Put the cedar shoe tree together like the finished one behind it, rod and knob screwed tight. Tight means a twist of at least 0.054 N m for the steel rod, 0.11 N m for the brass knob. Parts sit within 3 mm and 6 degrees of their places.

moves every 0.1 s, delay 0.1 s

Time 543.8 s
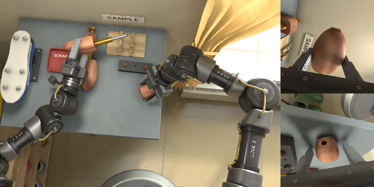C577 R510814327454587481538500407074e594746308 L455777362524499597478403505070e384776258

R500500500500500500460
R500500500500500500460
R500499499500500500490
R500499499500500500490
R500499500500500500490
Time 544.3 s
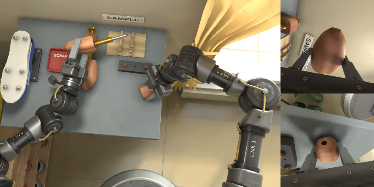C577 R510814327454587481538500407049e594746308 L455777362524499597478403505070e384776258

R500500500
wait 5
R500496500
R500491500
R500484500
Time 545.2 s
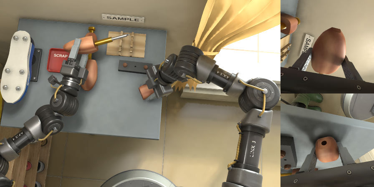C577 R510814327454587481538500407049e594745308 L455777362524499597478403505070e384776258

R500479500502500501500
R500476504508500502500
R500475508514501503500
R499478512520501505500
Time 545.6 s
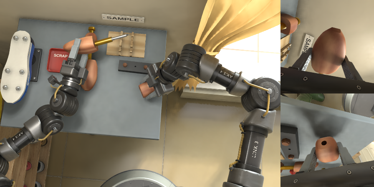C577 R510806328453587485538505408049e596741307 L455777362524499597478403505070e384776258

R499481516525501507500
R498482518529502507500e525501489 L500500499
R498482519531502507500e523503489 L500500499500501499500
R499479522531502506500 L500501499499501499500
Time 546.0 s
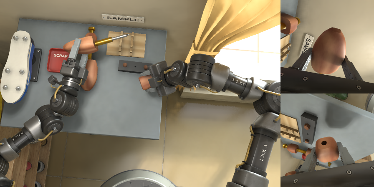C577 R509798334446583515534538414049e605740304 L455777361524499597478403505070e384776258

R500476527530503505500
R500472534531505503500 L500501499
R501469540531506501500 L500501499499500499500
R500465544531506500500 L501502498498501499500
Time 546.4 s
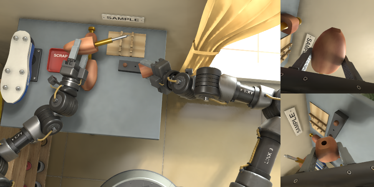C577 R509788345442563551527574439049e611743301 L455778361525500597477403506070e384776258

R500464545531506499500e498512499 L500501498
R501466541529507499500e499515500 L500501499499501500500
R502470536525506500500e497517499 L501501499
R502479526518504500500e497516499 L501500499499500499500
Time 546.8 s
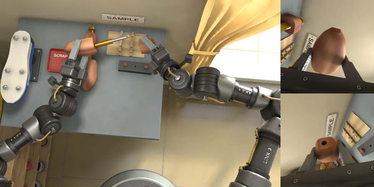C577 R509775361447539575524592469049e611748300 L455778361526502597477403508070e383776257

R502486517512503500500e497510500
R501494507507502500500e499505500 L500500499
R500497502e499502500
R499499500
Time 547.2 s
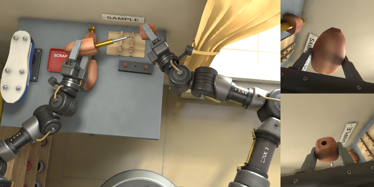C577 R510767371452520585523597490049e610752300 L455779361526503597477403510070e383776257

hold
R499500499500499500500
R498500499499498500500
R496501498499496500500
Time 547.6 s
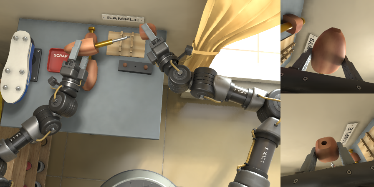C577 R509767371451520585523597490049e610752300 L455779361526503597477403510070e383776257

R491501498498493501500
R488503497497490501500
R485503496497490501500
R484503496498491501500
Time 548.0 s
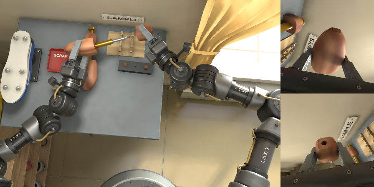C577 R505768370442522578523597490049e610752300 L455779361526503597477403510070e383776257

R484503496
R486503496
R488502497500500500500
R490502498
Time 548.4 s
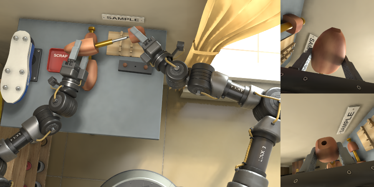C577 R499770369437523575523597490049e607752302 L455779361526503597477403510070e383776257

R491501498
R493501498
R495500498
hold
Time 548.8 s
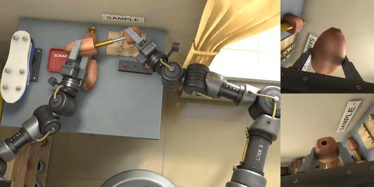C577 R496770368437523574523597490049e604753303 L455779361526503597477403510070e383776257

R499500499
hold
hold
hold
R496500499
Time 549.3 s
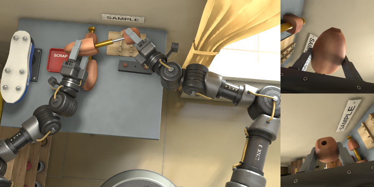C577 R495770368437523574523597490049e603754303 L455779361526503597477403510070e383776257

R491501498
R483503496e486500506
R478504495
R479504495
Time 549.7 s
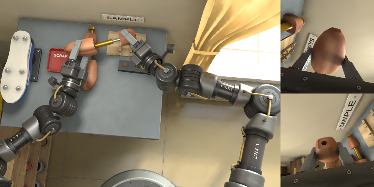C577 R490771367437523574523597490049e600754304 L455779361526503597477403509070e383776257

R484503496
R491502498
R495500498500500500525
hold
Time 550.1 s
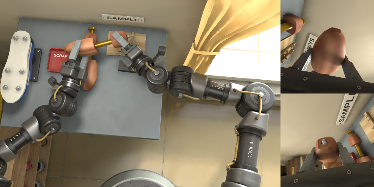C577 R484773366437523574523597490049e594755306 L455779361526503597477403510070e383776257

R499499499
hold
hold
hold
R504498495
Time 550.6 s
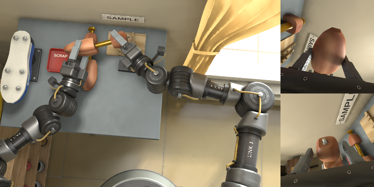C577 R484773366437523574523597490074e594755306 L455779361526503597477403510070e383776257

R509497489
R518494479
R522492470500499500474 L501498499
R518495465503497496500 L502495500
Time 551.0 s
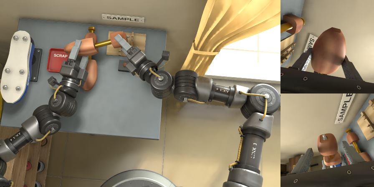C577 R489771360437523574523597490074e598755305 L455779361526503597477403510070e383776257

R508501463506495492500e515495494 L503491502501501499500
R491511464509492486500 L505487505
R476519465512489481500 L505483507500501499500
R466526466514487477500 L506481508
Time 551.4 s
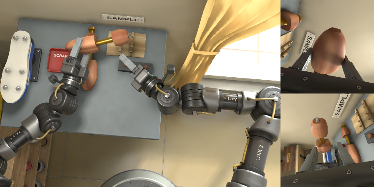C577 R490773345434525571537593502048e604754303 L457775362527503596477403509070e383774259

R463527467516486476500 L507478509500501499500
R462527467516485476500 L508478509
R462527468516485477500e460500511 L508477509501502500500e504483511
R460525471517485478500 L508476509e504483510
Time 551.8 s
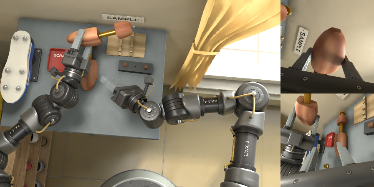C577 R475784331430533564562571532048e591757307 L460767366528503596477403510070e385769262

R458525472517484478500 L509473510500502499500
R456524473517482478500 L510472511
R456523475517482479500 L510472511500502499500
R456523476517482480500 L510471511
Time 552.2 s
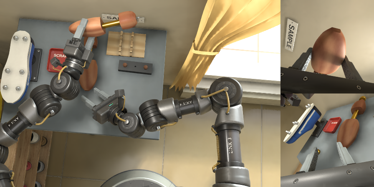C577 R457795320427540556569538562048e572756310 L464756371530503595477403511070e388762267

R456523478517482481500 L510471511
R460521484514485484500e451490496 L508476509501501499500
R465520490510489488500 L507483506
R476514497506494493500 L503490504
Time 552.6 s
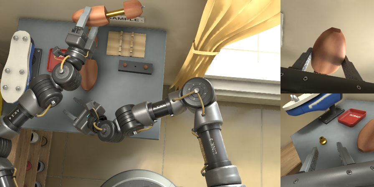C577 R439804312426546549557506582048e551753310 L467746375532503595477403511070e392756271

R485508501 L502494501
R494503502
R499501501500500500500
hold
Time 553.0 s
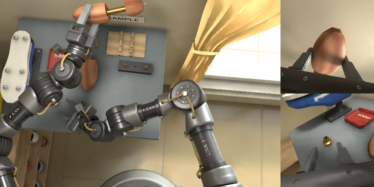C577 R434808312426548548554500584048e542753308 L468744376532503595477403511070e393754272

hold
R496502502 L500499500
R492505504 L500499500500500500500
R486509507
R482511510
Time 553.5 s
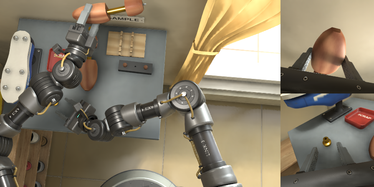C577 R432809313426548548554500584048e541753307 L468744376532503595477403511070e393754272

R482511510
R485509509
R490506506
R495504504
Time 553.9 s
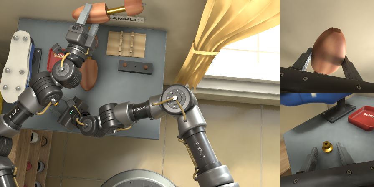C577 R425813317426548548554500584048e535756305 L468744376532503595478403511070e393754272

R498502501
hold
hold
R499500499500500500460
R499500500500500500460
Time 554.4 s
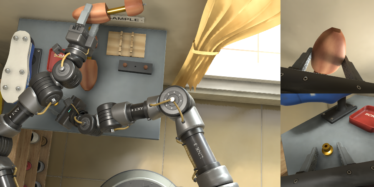C577 R424814318426548548554500584048e534757304 L468744376532503595478403511070e393754272

R500500500500500500460
R500500500500500500460
R500500499500500500469
hold
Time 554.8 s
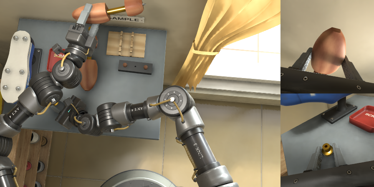C577 R423814318426548548554500584026e534757304 L468744376532503595478403511070e393754272

hold
hold
R502498498
R506495496
R512488493
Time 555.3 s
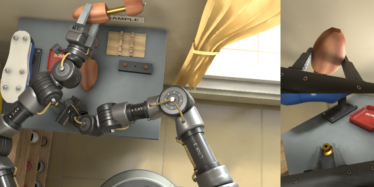C577 R424814317426548548554500584026e534757304 L468744376532503595478403511070e393754272

R516484490
R521480490501500499500 L500499499
R526478492503500498500 L499500499
R532477501508500495500 L497502499
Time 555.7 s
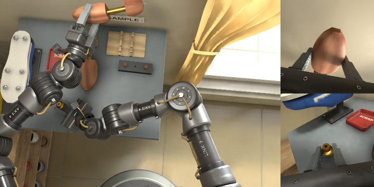C577 R430809314426548548554500584026e540754307 L468744376532503595478403511070e393754272

R537477510512501493500e522473509 L495504498501499499500
R542476519515502490500e522470507 L494506497501498499500
R545476523518502489500e524469506 L493507497501498499500
R546475525519502488500e524470504 L492506498501498499500
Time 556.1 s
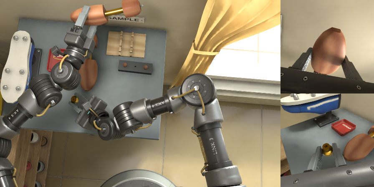C577 R447798319433546558554478581026e549744310 L466747375531502595477403510070e392756271

R547475526519502488500e525470504 L491506498501497499500
R546475526519502488500 L492507497
R546475526519502488500 L492507497502498499500
R547475525520503488500 L492507498502498499500
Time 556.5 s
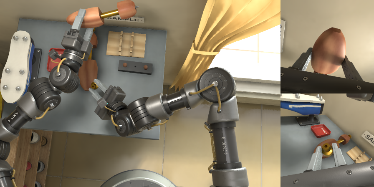C577 R466787329441539571550448570026e560731312 L462750374528501596476403508070e390758270

R546474526519503488500 L492506498501498499500e496502497
R543474528519503487500 L492506498501498500500
R539473530519504486500 L493506497501498500500
R532471534519506483500 L493507497501498499500
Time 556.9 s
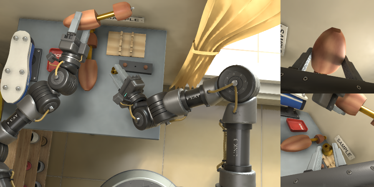C577 R485777341450527582540423550026e571718310 L459753374525500597476403506070e388760268

R526470540518508480500 L492506498501498499500
R522470544517509478500 L492506498502498499500
R520468546518510477500 L492506498502498499500
R518467546518511477500 L492507498501498499500
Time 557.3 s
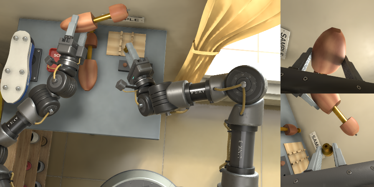C577 R495764357465516592519405524026e574712308 L456756373522498597476403504070e387763267

R517467545518511477500 L492506497501498499500
R516469542517510479500 L493505497501498499500
R514472536515508481500 L495504498501498499500
R510479526511506486500 L496503499
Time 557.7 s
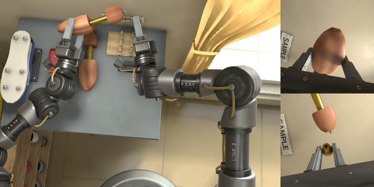C577 R501753374480502598493400501026e566704306 L453759372520497598475403502070e386765265

R506487516506504492500 L498502499
R503494508503502496500
hold
hold
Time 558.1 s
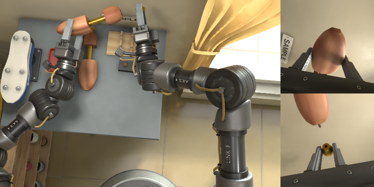C577 R504746382486493599478403490026e560700304 L452760372519497598475403502070e386766264

hold
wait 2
R499500498 L500498499
hold
R500500499 L500498499
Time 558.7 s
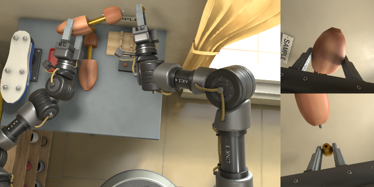C577 R504747382486493599478403490026e560700304 L452760372519497598475403502070e386766264

hold
hold
R499499499500502500500
R498499500501505501500
R496500501502508501500
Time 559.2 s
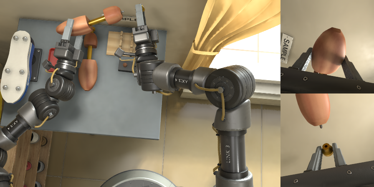C577 R504747382487493599478403491026e560701305 L452760372519497598475403502070e386766264

R494501502504512501500
R493501502504515501500
R494502502504516501500e482564509
R493502501504515501500e482552504
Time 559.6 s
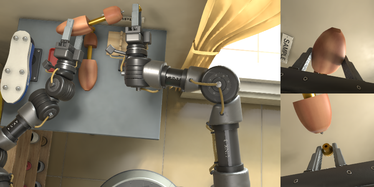C577 R502747382503490599478403491026e557721310 L452760372519497598475403502070e386766264

R493502499504512501500
R491501497503508501500
R489501496502504500500
R489502496
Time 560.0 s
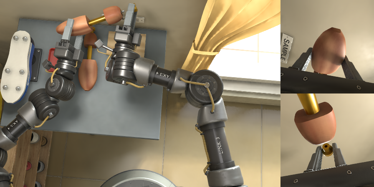C577 R499748383520486597478403491026e550737311 L452760372519497598475403502070e386766264

R491502497
R493501498
R494501498
R495500497
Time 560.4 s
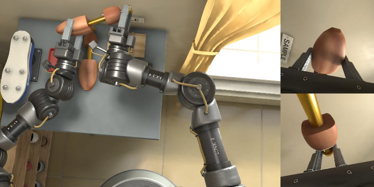C577 R495749382522485597478403490026e545738310 L452760372519497598475403502070e386766264

R497500498
hold
R498500499
hold
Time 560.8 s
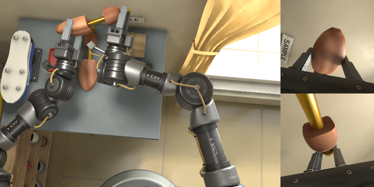C577 R494749381522485596478403490026e544738310 L451760372518497598475403502070e386766264

hold
R498500498500500500518 L502498499501500500500
hold
hold
hold
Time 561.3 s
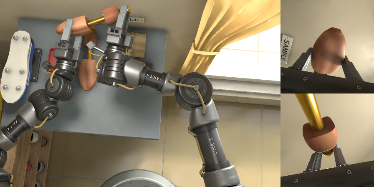C577 R493749381522485596478403490028e544738309 L451760371518497598475403501070e385766264

hold
hold
R501499499500499500500
R502499497499497500500 L501498500501502498500
R503498494497494499500 L503497501500505498500
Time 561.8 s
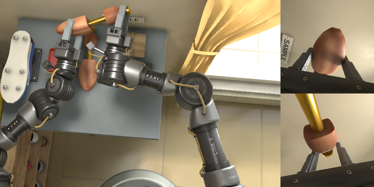C577 R493749381521485597478403490044e544738309 L452760372519497598476403501070e386766264

R505497489495488498500e535492506 L505495503500510499500
R507495483493482498500e548481506 L507493503501515499500
R508493478491478498500e552464502 L508493504501518499500
R506492476490476498500e548437495 L510492504500519499500
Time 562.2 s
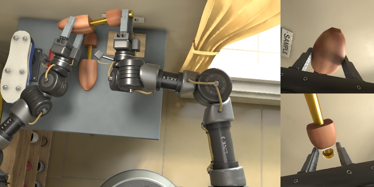C577 R495748376501493600477403494044e557735312 L454758373535496594476403505070e384764264

R505494477489477499500e544419484 L510492504500518499500
R505496478489478499500e541418475 L510493503500517499500
R505497479489478500500e545437472 L511493503500518499500
R505496479489477501500e553466476 L513493503500518499500
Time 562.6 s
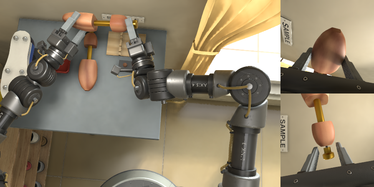C577 R497746367470507595476403500044e575706307 L458756375558496581478403511070e383758265

R504494478489476502500e557488480 L515492504500518499500
R502492477489475502500 L517493504499519499500
R500492477490475503500 L517493503499519499500
R499492478491476504500 L515492502500518499500
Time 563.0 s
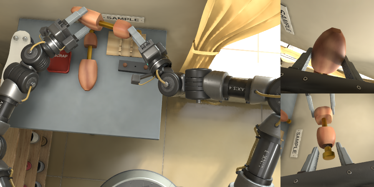C577 R499744358440520578477403508044e596698298 L465753377579496562482403517070e389754270

R500494482493481503500 L512493501500514499500
R500495488495486502500 L509495501500509499500
R499496493498492502500 L505497500500505499500
R499498497499497501500 L502499499499502499500
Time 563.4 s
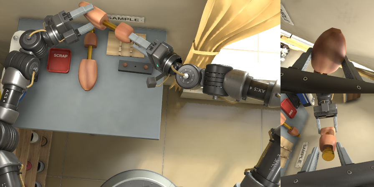C577 R499742351423524559479403511044e609701294 L469751377589496546485403520070e399750276

hold
hold
hold
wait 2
R500500501
